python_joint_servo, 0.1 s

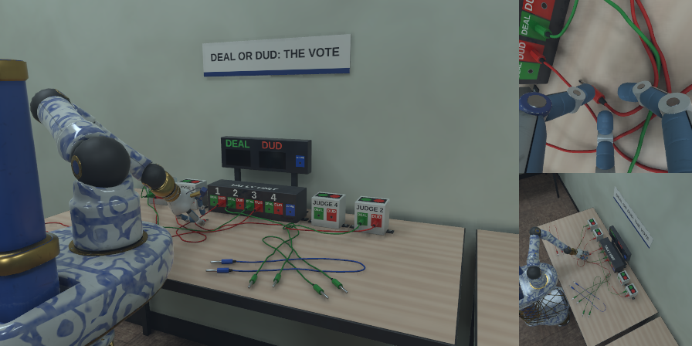R joints -71 69 -54 122 -21 -25 -93, 569 120 39, 70 -13 -70, -69 13 -71, 28, tips 0 -21 147, 20 12 147, -19 10 147. Torso joints 506. Base. Camera -575 -671 489, 88 43 -21, 44 -90 -2
arm.servo_j([-1.241, 1.202, -0.942, 2.135, -0.360, -0.433, -1.628])
arm.gripper.move(0.028)
arm.move_thumb(0.000, -0.021, 0.147)
arm.move_index(0.020, 0.012, 0.147)
arm.move_middle(-0.019, 0.010, 0.147)
torso.move(0.506)
base.move(0.000, 0.000, 0.000)

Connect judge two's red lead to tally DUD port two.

arm.servo_j([-1.166, 1.030, -0.860, 2.100, -0.500, -0.241, -1.595])
arm.gripper.move(0.026)
arm.move_index(0.019, 0.011, 0.147)
arm.move_middle(-0.019, 0.011, 0.147)
